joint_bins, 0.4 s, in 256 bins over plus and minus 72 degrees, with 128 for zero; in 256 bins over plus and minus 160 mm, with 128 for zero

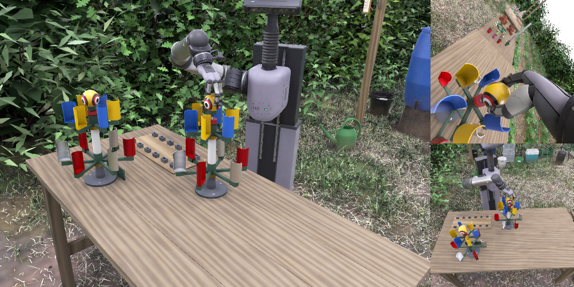R joints 122 37 87 81 -65 -72 -6, 535 -41 342, 2 -1 -100, 61 79 1, 48, tips 11 11 104, 19 73 107, 4 71 105, -8 36 47. Torso joints 675. Base. Camera 1550 430 686, -83 -38 -41, -42 91 2

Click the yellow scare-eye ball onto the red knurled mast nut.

127 130 126 132 127 132 129 106 128 128 128 128 128 128 128 128 128 128 128 128 128 128 128 128
